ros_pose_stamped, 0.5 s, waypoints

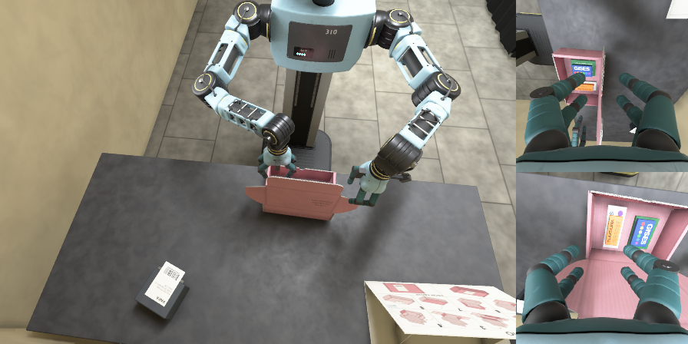R 509 -89 952, 2 1 -100, -12 99 1, 57, tips 18 -37 131, 19 36 130, -19 37 131, -19 -37 131. L 588 152 1024, -1 -14 -99, 100 5 -1, 44, tips 19 31 131, 19 -30 131, -19 -30 131, -19 30 131. Base. Camera 972 -67 1807, -46 -9 -88, -13 99 -3
right_pose: {position: {x: 0.5089, y: -0.0888, z: 0.9522}, orientation: {x: -0.059, y: 0.998, z: 0.007, w: 0.009}}
right_gripper: {position: 0.0572}
right_thumb: {thumb_x: 0.0185, thumb_y: -0.0370, thumb_z: 0.1306}
right_index: {index_x: 0.0186, index_y: 0.0363, index_z: 0.1304}
right_middle: {middle_x: -0.0186, middle_y: 0.0368, middle_z: 0.1309}
right_ring: {ring_x: -0.0186, ring_y: -0.0367, ring_z: 0.1310}
left_pose: {position: {x: 0.5880, y: 0.1521, z: 1.0239}, orientation: {x: 0.688, y: 0.722, z: -0.054, w: 0.048}}
left_gripper: {position: 0.0443}
left_thumb: {thumb_x: 0.0186, thumb_y: 0.0305, thumb_z: 0.1307}
left_index: {index_x: 0.0186, index_y: -0.0300, index_z: 0.1308}
left_middle: {middle_x: -0.0186, middle_y: -0.0302, middle_z: 0.1307}
left_ring: {ring_x: -0.0186, ring_y: 0.0302, ring_z: 0.1308}
base: {forward: 0.0000, left: 0.0000, turn_left: 0.000}

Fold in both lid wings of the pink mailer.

right_pose: {position: {x: 0.5269, y: -0.1424, z: 1.0037}, orientation: {x: -0.266, y: 0.963, z: 0.025, w: 0.019}}
right_gripper: {position: 0.0579}
right_thumb: {thumb_x: 0.0185, thumb_y: -0.0375, thumb_z: 0.1307}
right_index: {index_x: 0.0186, index_y: 0.0371, index_z: 0.1305}
right_middle: {middle_x: -0.0186, middle_y: 0.0374, middle_z: 0.1309}
right_ring: {ring_x: -0.0186, ring_y: -0.0375, ring_z: 0.1310}
left_pose: {position: {x: 0.5880, y: 0.1518, z: 1.0240}, orientation: {x: 0.688, y: 0.722, z: -0.054, w: 0.048}}
left_thumb: {thumb_x: 0.0186, thumb_y: 0.0307, thumb_z: 0.1308}
left_index: {index_x: 0.0186, index_y: -0.0304, index_z: 0.1307}
left_middle: {middle_x: -0.0186, middle_y: -0.0308, middle_z: 0.1306}
left_ring: {ring_x: -0.0186, ring_y: 0.0306, ring_z: 0.1308}
base: {forward: 0.0001, left: -0.0001, turn_left: 0.000}
